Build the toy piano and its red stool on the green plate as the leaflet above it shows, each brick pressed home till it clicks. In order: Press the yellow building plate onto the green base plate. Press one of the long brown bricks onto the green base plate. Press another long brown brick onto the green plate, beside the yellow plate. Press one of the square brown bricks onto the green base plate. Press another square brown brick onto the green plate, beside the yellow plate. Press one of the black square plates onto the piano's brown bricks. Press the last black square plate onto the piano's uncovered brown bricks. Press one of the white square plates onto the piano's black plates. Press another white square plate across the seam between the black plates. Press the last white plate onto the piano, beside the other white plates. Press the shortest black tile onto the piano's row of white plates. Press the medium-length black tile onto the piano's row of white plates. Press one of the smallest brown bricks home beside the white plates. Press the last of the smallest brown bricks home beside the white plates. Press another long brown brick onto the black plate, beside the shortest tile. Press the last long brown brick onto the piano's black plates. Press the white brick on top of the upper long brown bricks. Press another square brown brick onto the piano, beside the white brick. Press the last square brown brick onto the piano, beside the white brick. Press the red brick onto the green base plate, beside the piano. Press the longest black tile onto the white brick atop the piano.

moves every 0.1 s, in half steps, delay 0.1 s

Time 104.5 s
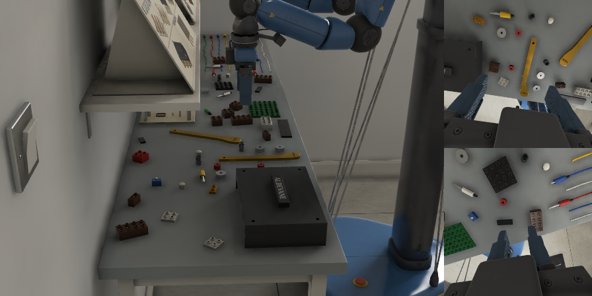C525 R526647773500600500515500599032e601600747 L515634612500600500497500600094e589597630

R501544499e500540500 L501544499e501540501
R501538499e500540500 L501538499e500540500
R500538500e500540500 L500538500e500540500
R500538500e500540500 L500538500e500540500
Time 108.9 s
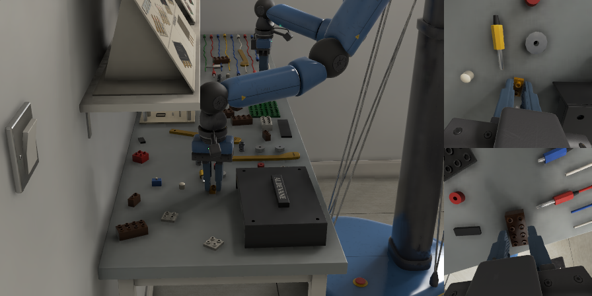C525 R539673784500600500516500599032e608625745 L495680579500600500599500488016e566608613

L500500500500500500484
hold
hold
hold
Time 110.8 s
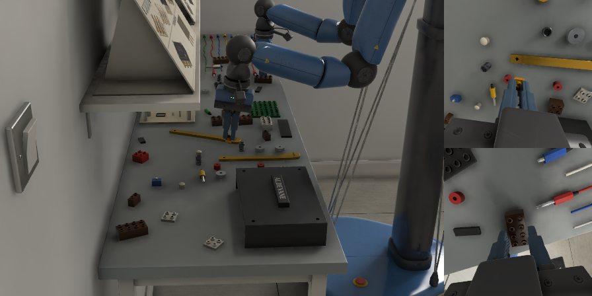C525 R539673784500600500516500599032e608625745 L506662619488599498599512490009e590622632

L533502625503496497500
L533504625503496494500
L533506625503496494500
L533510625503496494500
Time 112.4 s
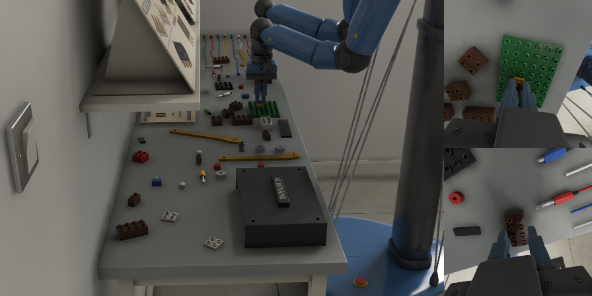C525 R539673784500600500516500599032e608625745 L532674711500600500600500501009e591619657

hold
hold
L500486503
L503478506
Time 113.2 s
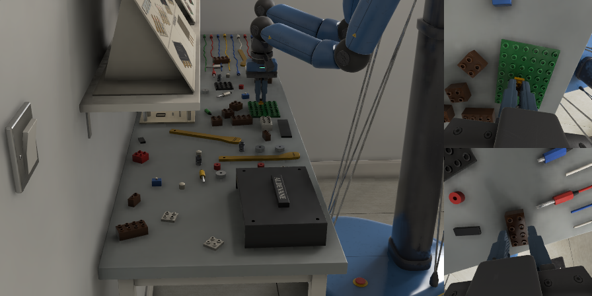C525 R539673784500600500516500599032e608625745 L532674712500600500600500502009e590619658

L500506500
hold
hold
R501508499 L501508499
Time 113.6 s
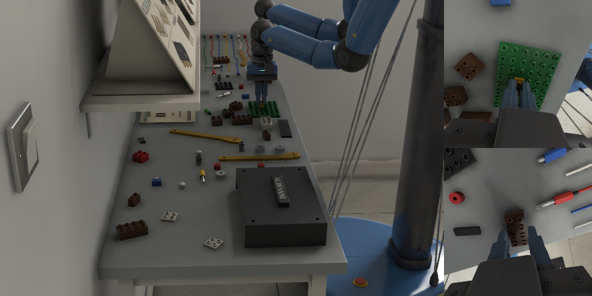C525 R539673784500600500516500599032e608625745 L532675713500600500600500502009e591619658

R500516497 L501516499
R500514497
R500510500 L500502500
hold
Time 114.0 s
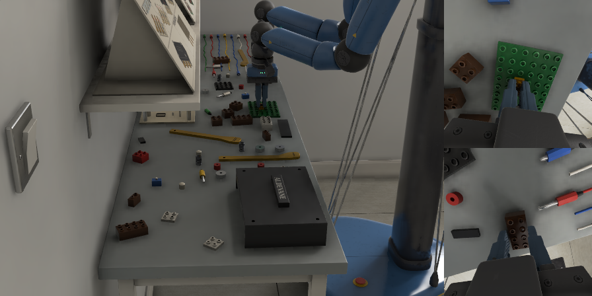C525 R539676783500600500516500599032e609625745 L533677713500600500600500502009e591619658

R500502500
R500500500
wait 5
R499498499
hold
hold
hold
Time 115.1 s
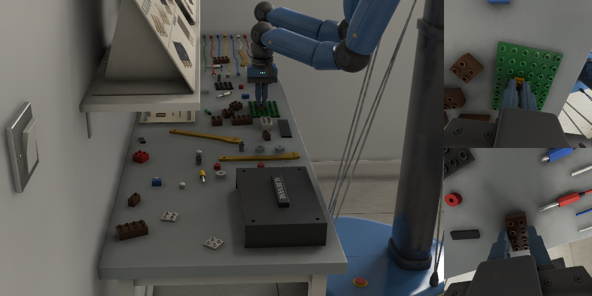C525 R539676783500600500516500599032e609625745 L533677713500600500600500502009e591619658

R500500500500502500482 L500508500
L500514500
hold
hold
R499500501
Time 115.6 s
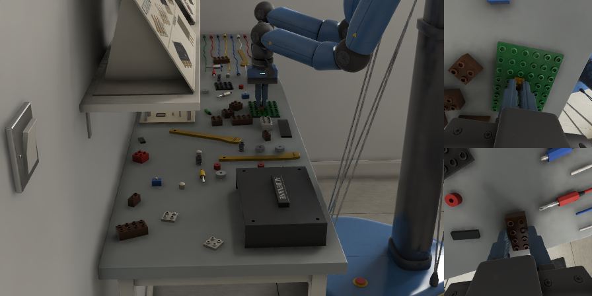C525 R539676783500600500516500599028e609625745 L533678713500600500600500502009e591619658

hold
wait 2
L500504500500500500510
L500500500500500500507
hold
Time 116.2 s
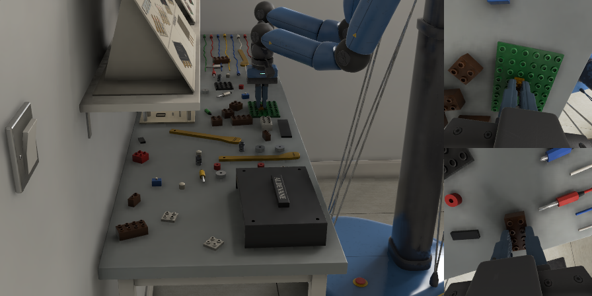C525 R539676783500600500516500599025e609625745 L533678713500600500600500502009e591619658

hold
hold
R500498500500498500500
R501484499501494501500 L500498500
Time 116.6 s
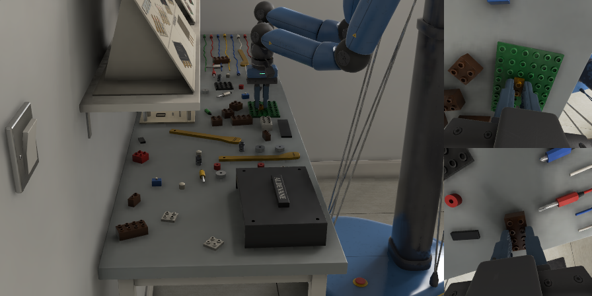C525 R539676784500600500516500599025e609625745 L533678713500600500600500502016e591619658

R500466492503486503500 L500496500
R496450467503468503500 L501484499500492503500
R491444439501450501500 L499470493501478504500
R487456407501434501500 L492464474504456507500
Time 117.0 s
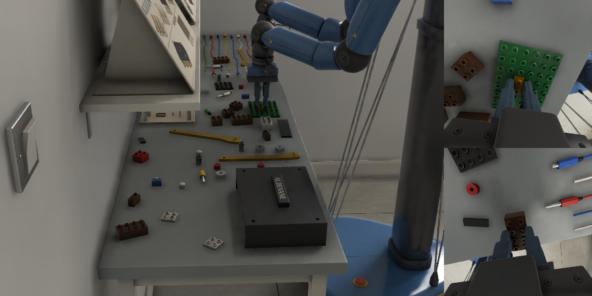C525 R538668779498600502498498600025e610625744 L533676713499600500600501507016e591619658

R484476384501424499500 L483464455507434510516
R481492373500422497500 L479476439508422509500
R481500370499422499500 L476486431510418507500
R480506371499422499500 L475492426511416509500
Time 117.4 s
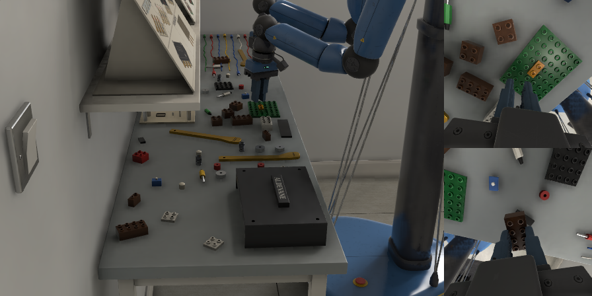C525 R534663753498600502444497583025e612625744 L529669702492600503583505555018e595622652

R480508371499424496500 L475496423513416507500
R480510371497426497500 L474500422516418507500
R481514373497426497500 L474502422517420506500
R481516381499432499500 L474504425518422504500
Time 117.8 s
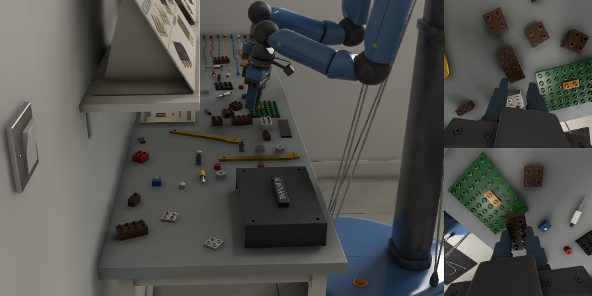C525 R530665725499600501408499539025e607625743 L523669685483598506534500594032e601624644

R482518397499440499500 L475502429517426503500
R488520428496458499500 L483502446511446503500
R493518456497476500500 L490502467508466503500
R497514480499488501500 L496502487504484501500
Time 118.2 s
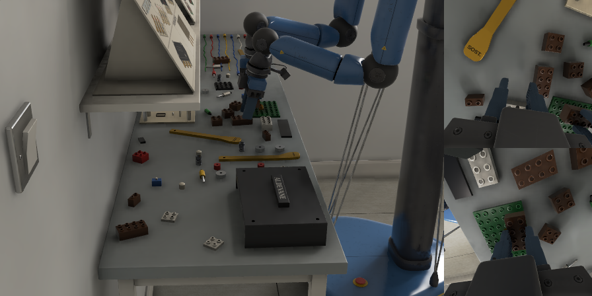C525 R527669706500600500400500501025e599624739 L518669671478597508487488598032e605624639

R499510496
R500506500499500499500 L500498500
hold
hold
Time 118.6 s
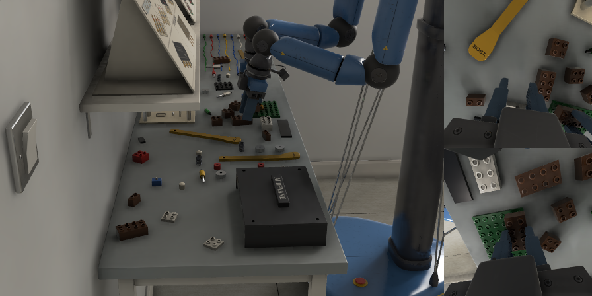C525 R526671704500600500400500498025e598624738 L518669670477597509482487598032e606624639

hold
R501512501
R501522501
R501516501
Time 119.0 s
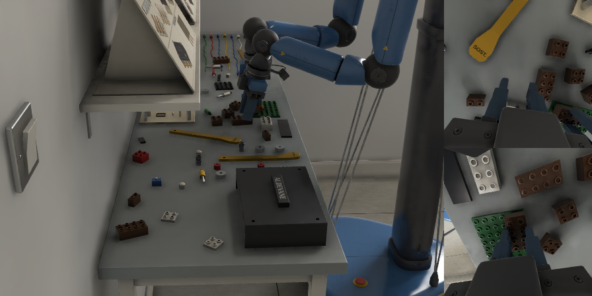C525 R527673704500600500400500498025e598624738 L518669670477597509483487598032e606624639

hold
hold
R500510500
R500520500
R500528500
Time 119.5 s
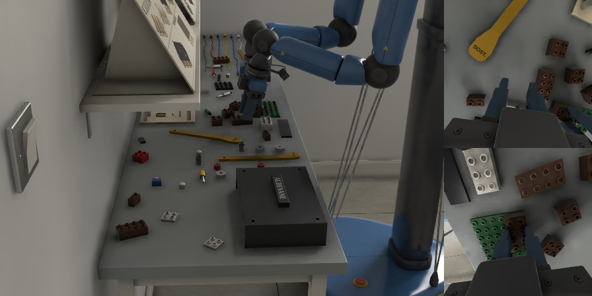C525 R527674704500600500400500498025e598624738 L518669670477597509483487598032e606624639

R500532500
R500530500
hold
hold
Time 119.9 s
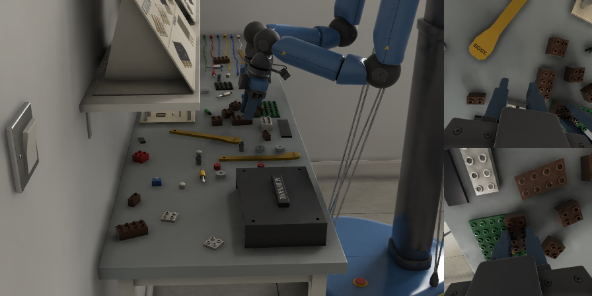C525 R527675704500600500400500498025e598624738 L519669670477597509483487598032e606624639

R501514501500498500510
R500502500500498500507
R500500500
R500500500500500500500
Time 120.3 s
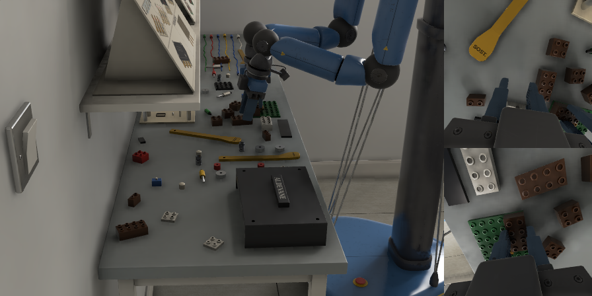C525 R526675704500600500400500497032e598624738 L518669670477597509483487598032e606625639

hold
hold
hold
R501498501
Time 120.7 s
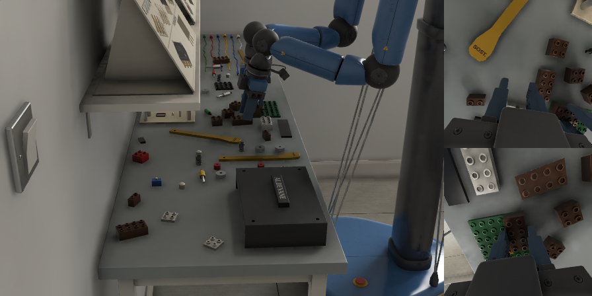C525 R527675704500600500400500498032e598624738 L518669670477597509483487598032e606624639

R507488501499498501500
R517478500496496507500
R542476503490488515500
R571478506484482524500 L500500503
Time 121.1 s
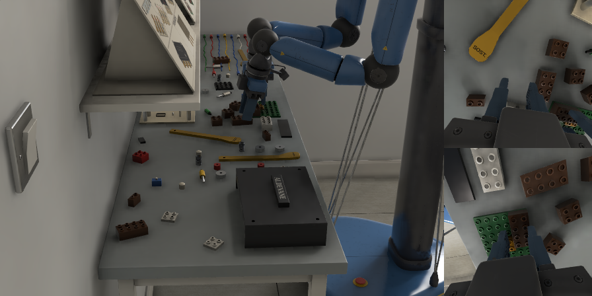C525 R529672704496600497400496495032e601624739 L518669670477597509483487598032e606624639

R595486508480478531500 L500502514497500494500
R605492506479476535500 L498504527494500489500
R600498508481478535500 L494510548492500480500
R586502508484480532500 L491514565490502470500
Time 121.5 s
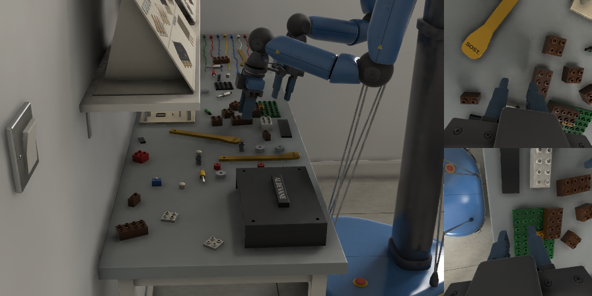C525 R550669706474595481406471481032e629622754 L518670674483598506482491598032e602624641

R559502506487484524500 L490512558492502474500
R535502505491490514500 L493508538494502483500
R518502499496496507500 L497506520497500491500
L500500506500500497500
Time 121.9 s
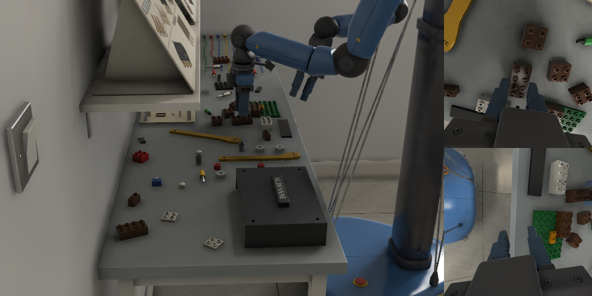C525 R561669707462588471414455475032e647613771 L516673686499600500482500598032e588620649

hold
R501500501
hold
hold
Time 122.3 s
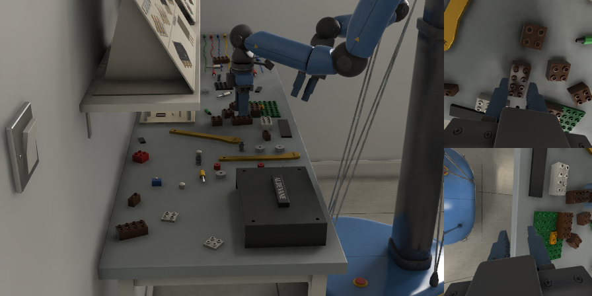C525 R562669707462588471415455475032e648612772 L516673686500600500482500598032e587620650

hold
L500510500
L500518500
L501516499
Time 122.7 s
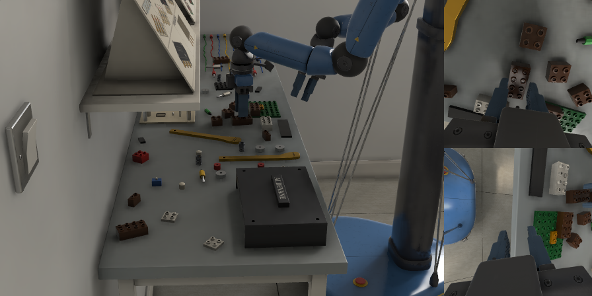C525 R562669707462588471415455475032e648612772 L516674686500600500482500598032e587620650

L500512500
hold
hold
L500500500500500500482
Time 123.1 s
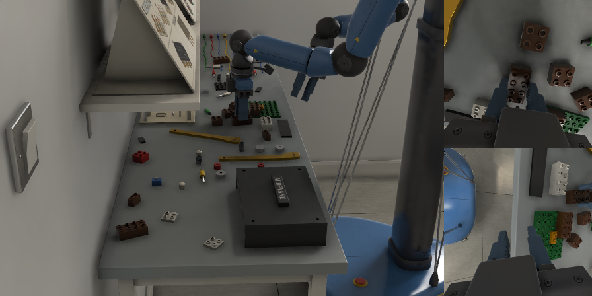C525 R562669707462588471415455475032e648612772 L516676686500600500482500598032e587620650

hold
hold
hold
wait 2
L500484500499508501500
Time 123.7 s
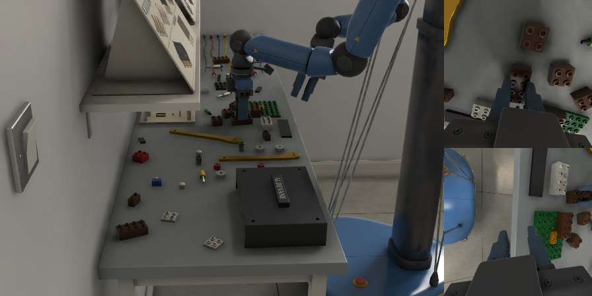C525 R562669707462588471415455475032e648612772 L516676686500600500482500598025e587620650

L503466503500520503500
L506452517500542503500
L511448534497562503500
L514460548497574503500
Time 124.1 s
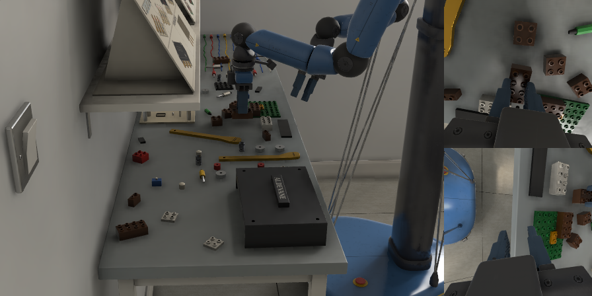C525 R562669707462588471415455475032e648612772 L516670687498600500500500600025e588620650

R500500500 L517476557497580500500
L517488562499584499500
L517498562499584496500
L518504564499584496500
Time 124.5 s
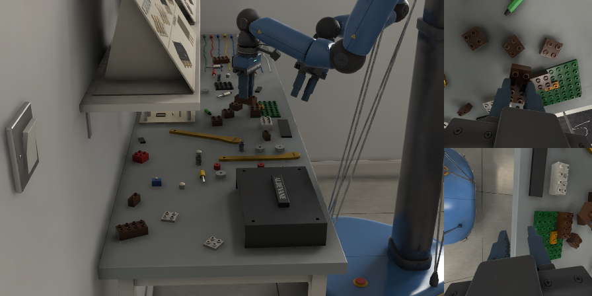C525 R562669707462588471415455475032e648612772 L520664699497600499556502582025e586619655

L519506565499582499500
L518508564501580499500
L517510560501574499500
L514508545501556499500
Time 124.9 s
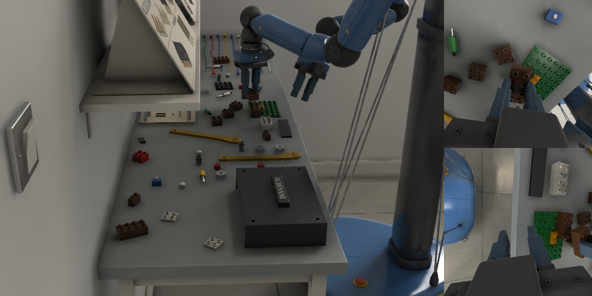C525 R562669707462588471415455475032e648612772 L524665713499600499594501533025e584616662

L508508528501536499500
L504508513501518499500
L501508504
L500506500
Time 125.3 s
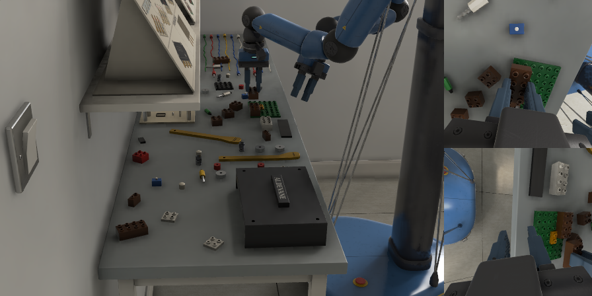C525 R562669707462588471415455475032e648612772 L526667721500600500600500503025e584615665

hold
hold
hold
L501516499
